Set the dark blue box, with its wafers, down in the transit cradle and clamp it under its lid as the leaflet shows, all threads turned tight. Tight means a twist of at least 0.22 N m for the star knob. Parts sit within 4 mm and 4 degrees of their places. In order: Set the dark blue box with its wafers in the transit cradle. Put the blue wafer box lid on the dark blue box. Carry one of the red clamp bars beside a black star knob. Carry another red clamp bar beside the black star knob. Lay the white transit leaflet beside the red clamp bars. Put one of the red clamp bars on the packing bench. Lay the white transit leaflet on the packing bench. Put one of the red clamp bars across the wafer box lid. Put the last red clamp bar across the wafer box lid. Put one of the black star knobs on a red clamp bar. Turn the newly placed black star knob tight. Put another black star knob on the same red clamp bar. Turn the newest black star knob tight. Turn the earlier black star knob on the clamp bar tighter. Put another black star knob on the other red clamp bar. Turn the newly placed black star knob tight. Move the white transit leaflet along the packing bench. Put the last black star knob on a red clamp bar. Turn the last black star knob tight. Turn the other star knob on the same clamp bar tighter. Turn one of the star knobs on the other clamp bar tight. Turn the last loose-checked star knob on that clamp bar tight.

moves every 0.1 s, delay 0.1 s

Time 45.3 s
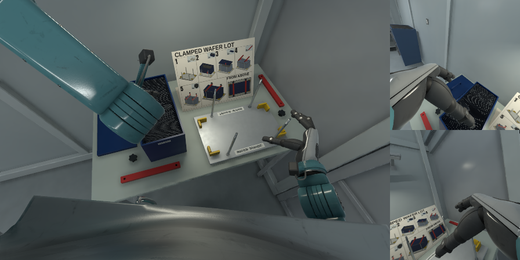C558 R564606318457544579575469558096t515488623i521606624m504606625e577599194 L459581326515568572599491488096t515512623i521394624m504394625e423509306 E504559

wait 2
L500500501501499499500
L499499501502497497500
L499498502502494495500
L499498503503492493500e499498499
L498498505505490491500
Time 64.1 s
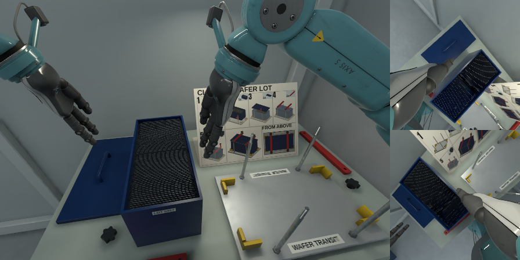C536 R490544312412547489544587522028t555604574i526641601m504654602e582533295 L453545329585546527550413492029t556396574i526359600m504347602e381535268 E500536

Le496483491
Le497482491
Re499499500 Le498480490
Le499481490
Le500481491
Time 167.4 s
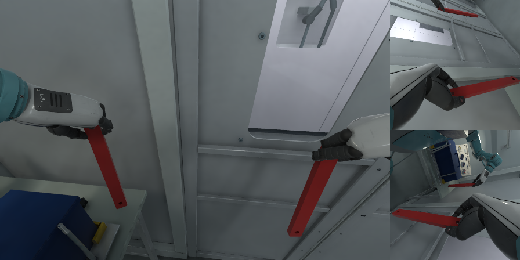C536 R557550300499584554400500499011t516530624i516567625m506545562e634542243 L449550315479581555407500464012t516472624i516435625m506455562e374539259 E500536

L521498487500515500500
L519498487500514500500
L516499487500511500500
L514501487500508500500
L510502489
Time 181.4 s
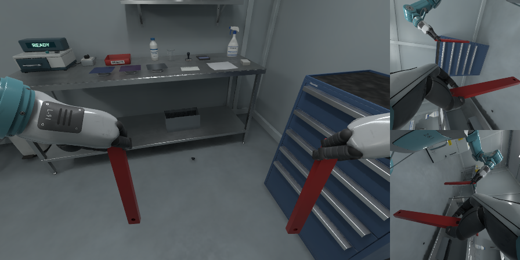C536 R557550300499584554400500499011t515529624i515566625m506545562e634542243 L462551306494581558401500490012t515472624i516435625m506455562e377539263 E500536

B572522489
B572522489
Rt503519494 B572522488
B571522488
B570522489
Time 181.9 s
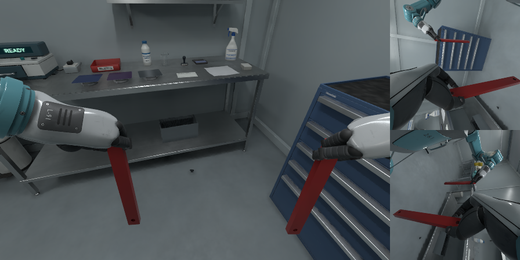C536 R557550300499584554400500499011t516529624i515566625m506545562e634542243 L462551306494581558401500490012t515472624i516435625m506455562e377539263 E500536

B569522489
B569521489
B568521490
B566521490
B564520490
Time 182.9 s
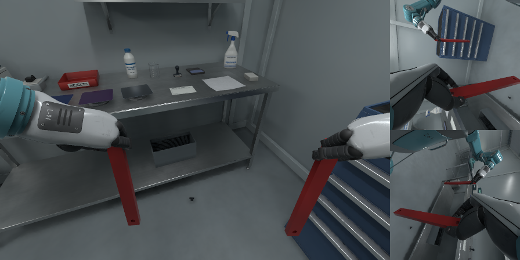C536 R557550300499584554400500499011t515529624i515566625m506545562e634542243 L462551306494581558401500490012t515472624i516435625m506455562e377539264 E500536

B553516492
B550516492
B548515492
B546514493
B544514493
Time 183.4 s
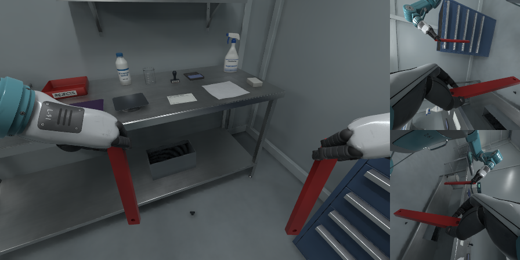C536 R557550300499584554400500499011t515529624i515566625m506545562e635542241 L462551306494581558401500490012t515472624i516435625m506455562e378539261 E500536

B541513493
B537512494
B534511495
B532510495
B529509495
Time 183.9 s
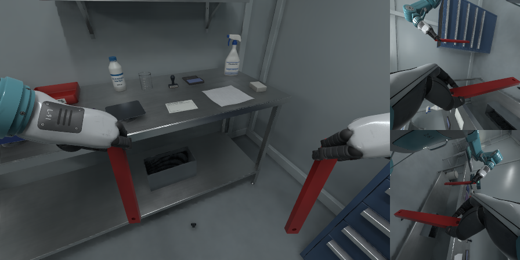C536 R557550300499584554400500499011t515529624i515566625m506545562e634542243 L462551306494581558401500490012t515472624i516435625m506455562e377539264 E500536

B526508496
B522507497
B519506497
B516505497
B513504498
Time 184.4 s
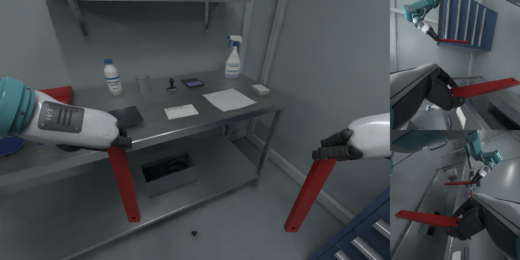C536 R557550300499584554400500499011t515529624i515566625m506545562e634542243 L462551306494581558401500490012t515472624i516435625m506455562e377539263 E500536

B509503499
B506502499
hold
hold
hold
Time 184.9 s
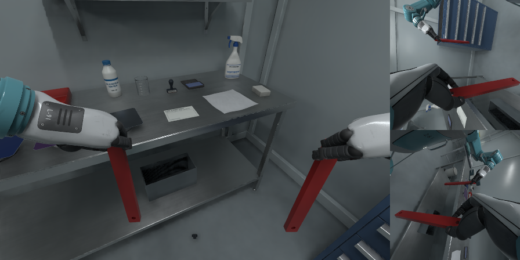C536 R557550300499584554400500499011t515529624i515566625m506545562e634542243 L462551306494581558401500490012t515472624i516435625m506455562e377539263 E500536

hold
hold
R499507502 L498508503
R498515504 L496517507
R497519506 L494521509
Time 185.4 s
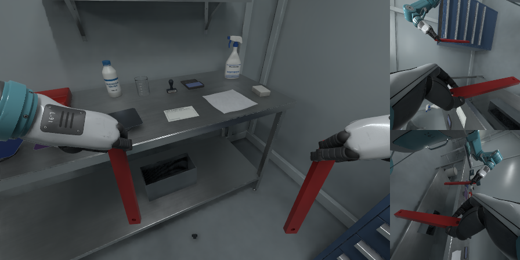C536 R557553301499584554400500498011t515529624i515566625m506545562e634542242 L461554308494581558401500489012t515472624i516435625m506455562e376541262 E500536

R497519506 L494520509
R497518505 L494520508
R497518505 L495521508500501500500
R497521505 L494522509
R497524506 L493525511
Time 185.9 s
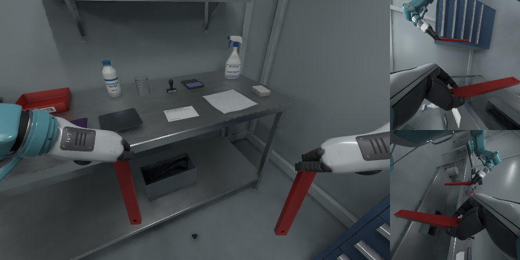C536 R555563304499584554400500499011t515529624i515566625m506545562e634544242 L458565312494581558400500490012t515472624i516435625m506455562e374546259 E500536

R496529508 L492532513
R494534509 L490537515
R494538510 L489541516501501499500
R494540509 L489543516
R493542509 L489545515
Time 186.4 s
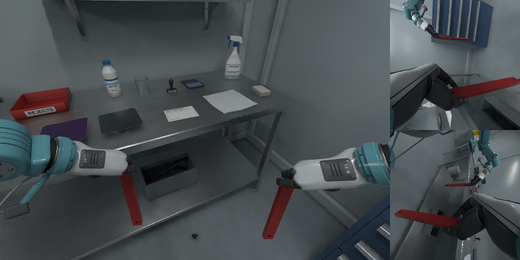C536 R553581309499585553400500499011t515529624i515566625m506545562e633549243 L453584319496581559400501491012t515472624i516435625m506455562e372552253 E500536

R492543509501500500500 L490545514501501500500
R492544508 L490546514e501511497
R492545506 L490546513
R491546505 L491547511501501500500i503521492
R491547505 L491547510
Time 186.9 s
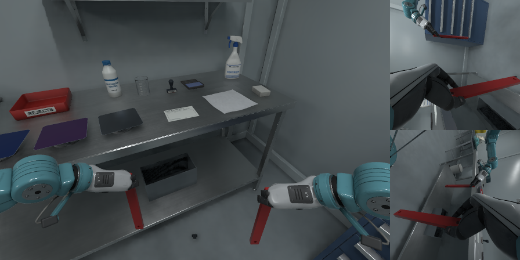C536 R549605313499584554400500498011t515529624i515566625m506545562e631559247 L448608327496580560400501492012t515472624i516435625m506455562e373559251 E500536

R490547504501500500500e490523507 L492548508501501500500
R489547503 L494548506
R489547501 L496548504501501500500
R489548499501500500500 L497547502502501500500
R488548498 L499547498
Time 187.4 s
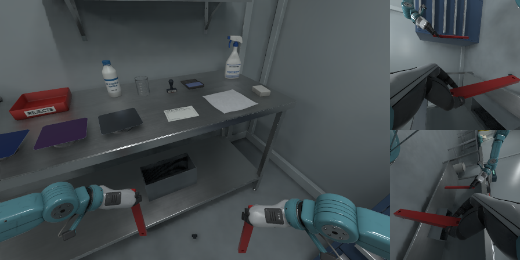C536 R542633315499583555400500498011t515529624i515566625m506545562e623575250 L445637331498579562400501495012t515472624i515436625m506455562e377570253 E500536

R486547497 L502546496501501499500
R486547495 L505545493
R485547493501501500500 L507544490501501500500
R484546491 L511544486501501500500
R483545490501500500500 L515543484502501500500
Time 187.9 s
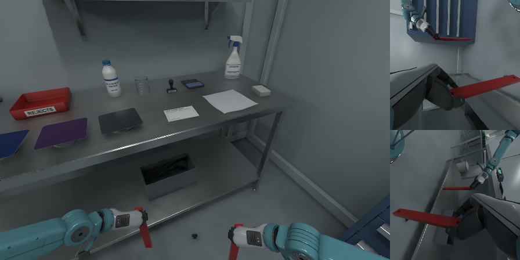C536 R535656313499583556400500499011t515529624i515566625m506545562e615588249 L447659327500578563400502496012t515472624i515436625m506455562e383578255 E500536

R483543489 L519541480
R483541488 L522538478
R483537488 L525535476500500500500
R484534488 L527532475
R485530488 L529527475
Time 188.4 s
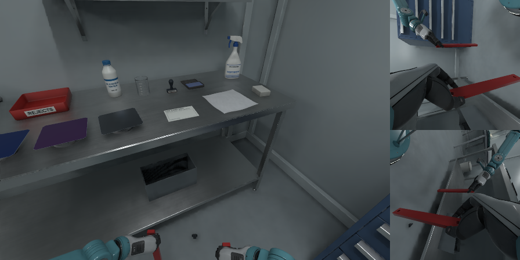C536 R527678307499582557400500499011t515529624i515566625m506545562e603601245 L459679317500577564400503497012t515472624i515436625m506455562e394595248 E500536

R485527488 L529524476
R486522490 L528521477
R488519491 L526518479
R491514493 L521513483t500480494
R493511494 L517509487
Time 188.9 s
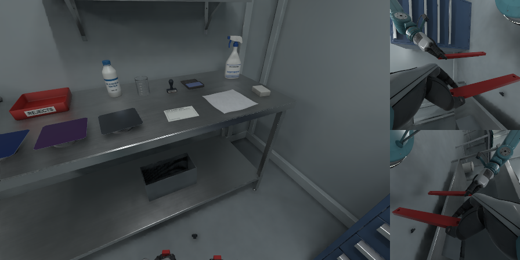C536 R520691301499582557400500499011t515529624i515566625m506545562e592608242 L474691305500577564400503497012t516472624i515436625m506455562e408609237 E500536

R494509496 L515507489
R494508497 L515507489
R494507496 L514507490
R495507496 L513506490
L508503494
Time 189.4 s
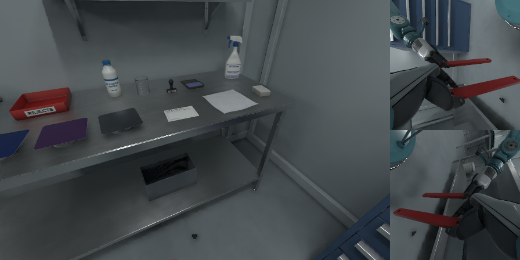C536 R516696299499582557400500499011t515529624i515566625m506545562e586611240 L482696299500577564400503497012t515473624i515436625m506455562e417614230 E500536

R499501499
hold
hold
B502500500
B510500500
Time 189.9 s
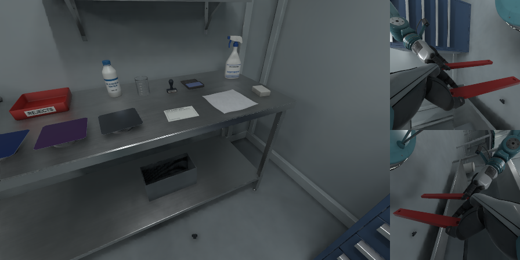C536 R516696299499582557400500499011t515529624i515566625m506545562e586611240 L483696298500577564400503497012t515473624i515436625m506455562e418614230 E500536

B521500500
B533500500
B543501500
L500500501 B551501500
B557501500
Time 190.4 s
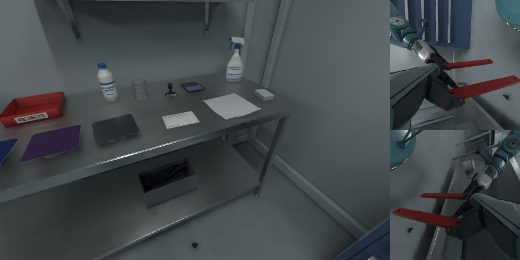C536 R516696299499582557400500499011t515529624i515566625m506545562e586612238 L483696299500577564400503497012t515473624i515436625m506455562e418614227 E500536

B562501500
B565501500
B565500500
B563500500
B560501500
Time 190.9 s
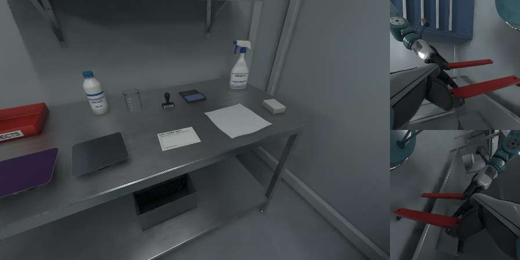C536 R516696299499583556400500499011t515529624i515566625m506545562e586611240 L483696298500577564400503497012t515473624i515436625m506455562e418614230 E500536

B555501500
B548501500
B540500500
B530500500
B519500500
